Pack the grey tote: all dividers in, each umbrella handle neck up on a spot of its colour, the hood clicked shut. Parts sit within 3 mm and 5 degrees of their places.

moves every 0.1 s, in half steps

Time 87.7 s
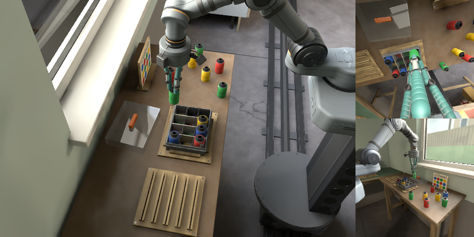C551 R502715457500600501467499594018e558621462

R552502411
R550512413498500500500
R545524422
R528536451
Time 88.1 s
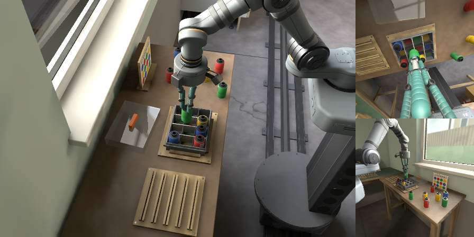C551 R513718438499600500467499594018e564617452

R511542483
R500530500
R498510502
hold
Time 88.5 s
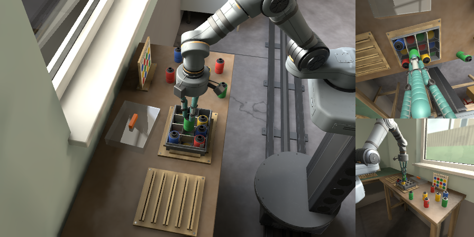C551 R514724436500600500467500594018e562618450

hold
R500510500500500504500
R500522500501500506500
R502536498
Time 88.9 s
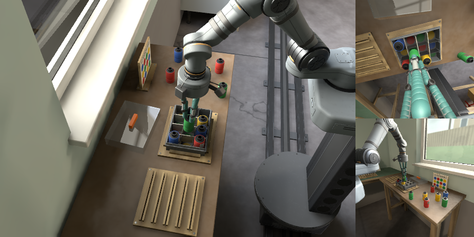C551 R514726436497600500467499594018e563618450

R500546498
R500548498
R500542500
R500524500
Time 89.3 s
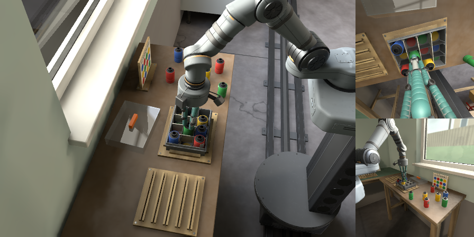C551 R514736436497600500467499594018e558622448

R500510500500500502510
R500502500500500502506
hold
R500500500
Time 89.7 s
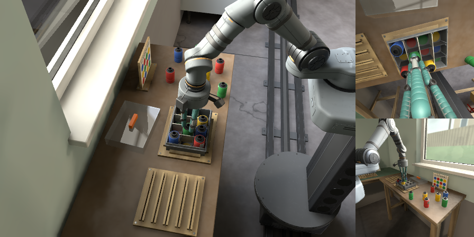C551 R514737436496600500467498594024e558622448

hold
hold
R500500500500500500486
hold
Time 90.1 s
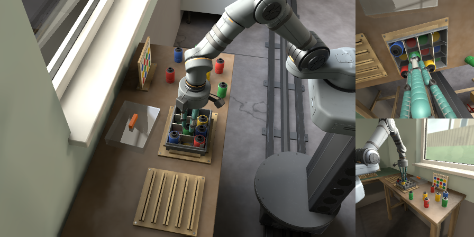C551 R514738436496600500467498594023e558622448

hold
hold
hold
hold
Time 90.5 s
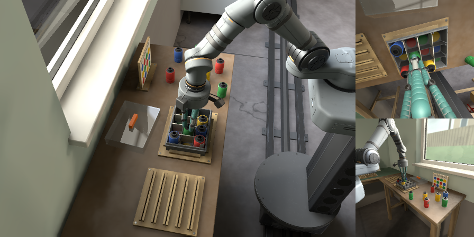C551 R514738436496600500467498594018e558622448

hold
R500498500
R500496500
R502496500
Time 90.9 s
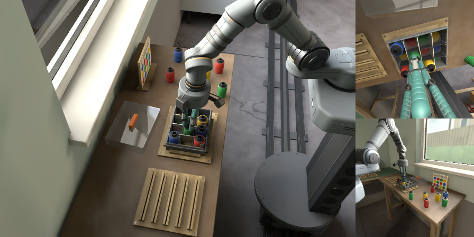C551 R514737436496600500467498594018e558622448

R504498500
R502502500
R500504500500500500510
R500502500500500500506
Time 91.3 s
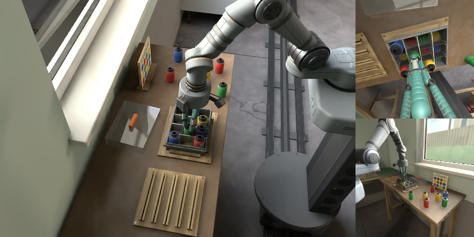C551 R515737436496600500467498594021e558622448

hold
hold
hold
hold
R500478500
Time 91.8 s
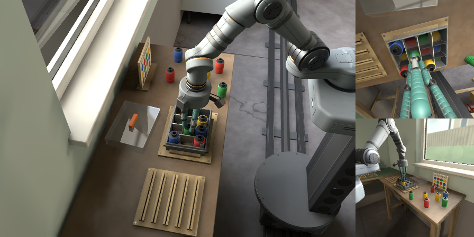C551 R515737436496600500467498594024e558622448

R505458506
R521460534
R538476565500500498500
R547490580
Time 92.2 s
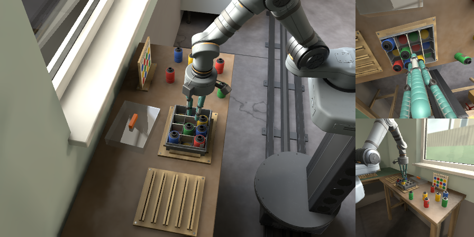C551 R519730443496600500467498594024e565616454

R552500584500500496500
R552504584
R550506584500500498510
R552506586
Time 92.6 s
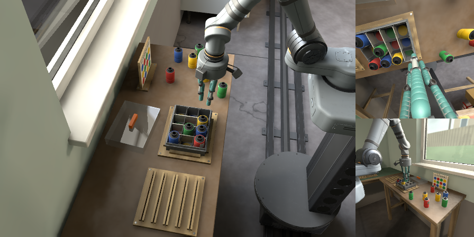C551 R532730464497600499467500594027e571612466

R552506586502500496500
R552504584
R550506584
R550508584
